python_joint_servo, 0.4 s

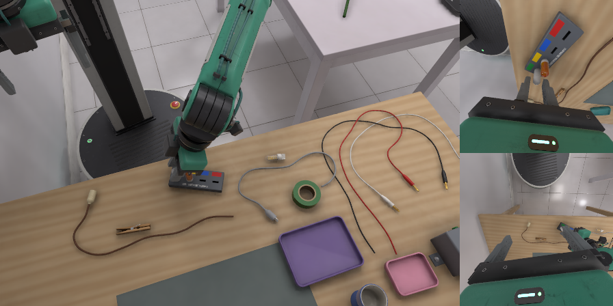R joints 110 22 -137 126 82 -48 100, 408 -116 301, 0 0 -100, 0 100 0, 110. L joints 37 17 -66 70 64 -66 -65, 540 11 55, -12 -39 -91, 96 -28 0, 26. Torso joints 888. Camera 874 -44 684, -43 25 -87, 49 87 1
right.servo_j([1.916, 0.384, -2.394, 2.203, 1.427, -0.835, 1.740])
right.gripper.move(0.110)
left.servo_j([0.651, 0.297, -1.150, 1.230, 1.117, -1.146, -1.143])
left.gripper.move(0.026)
torso.move(0.888)

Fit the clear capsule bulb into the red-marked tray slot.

right.servo_j([1.916, 0.384, -2.394, 2.203, 1.427, -0.835, 1.739])
left.servo_j([0.720, 0.364, -1.202, 1.397, 0.982, -1.284, -0.976])
